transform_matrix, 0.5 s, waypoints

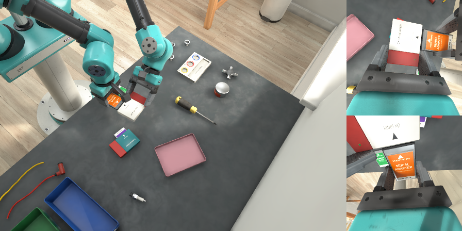R 656 -51 953, 1 -1 -100, 18 -98 2, 53. L 738 17 955, 13 -74 -66, -98 -18 0, 70. Camera 1104 -303 1708, -26 40 -88, 76 64 7
right matrix: 0.983 0.181 0.013 0.656 0.181 -0.983 -0.014 -0.051 0.010 0.016 -1.000 0.953; gripper: 0.053
left matrix: 0.122 -0.984 0.131 0.738 -0.652 -0.179 -0.737 0.017 0.748 0.004 -0.663 0.955; gripper: 0.070

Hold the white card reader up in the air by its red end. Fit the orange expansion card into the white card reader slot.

right matrix: 0.984 0.180 0.013 0.669 0.181 -0.983 -0.014 -0.049 0.010 0.016 -1.000 0.952; gripper: 0.043
left matrix: 0.122 -0.984 0.131 0.738 -0.651 -0.179 -0.737 0.018 0.749 0.004 -0.663 0.955; gripper: 0.060
